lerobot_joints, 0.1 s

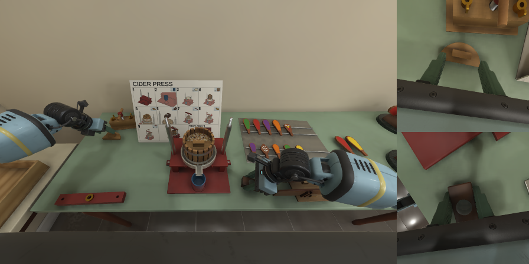R joints 76 62 -80 126 -114 60 -9, 379 -198 18, 11 35 -93, 95 -30 0, 35. L joints 89 61 -77 80 -108 55 20, 616 458 67, 45 -2 -89, -3 -100 0, 58. Torso joints 440. Base. Head 0 48. Camera 174 0 550, 67 0 -74, 0 -100 0
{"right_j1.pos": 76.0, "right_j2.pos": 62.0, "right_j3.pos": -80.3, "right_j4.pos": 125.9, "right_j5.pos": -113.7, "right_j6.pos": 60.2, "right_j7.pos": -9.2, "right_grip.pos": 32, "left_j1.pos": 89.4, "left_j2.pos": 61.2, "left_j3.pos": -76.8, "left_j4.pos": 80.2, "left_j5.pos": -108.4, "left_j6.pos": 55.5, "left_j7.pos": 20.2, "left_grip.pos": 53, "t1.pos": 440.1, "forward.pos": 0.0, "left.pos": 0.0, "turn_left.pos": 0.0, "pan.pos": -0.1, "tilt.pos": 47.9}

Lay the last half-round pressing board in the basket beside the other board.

{"right_j1.pos": 76.0, "right_j2.pos": 62.1, "right_j3.pos": -80.3, "right_j4.pos": 126.0, "right_j5.pos": -113.7, "right_j6.pos": 60.2, "right_j7.pos": -9.1, "right_grip.pos": 23, "left_j1.pos": 88.8, "left_j2.pos": 60.4, "left_j3.pos": -76.9, "left_j4.pos": 78.8, "left_j5.pos": -108.5, "left_j6.pos": 54.6, "left_j7.pos": 19.7, "left_grip.pos": 53, "t1.pos": 440.1, "forward.pos": 0.0, "left.pos": 0.1, "turn_left.pos": 0.0, "pan.pos": -0.1, "tilt.pos": 47.9}
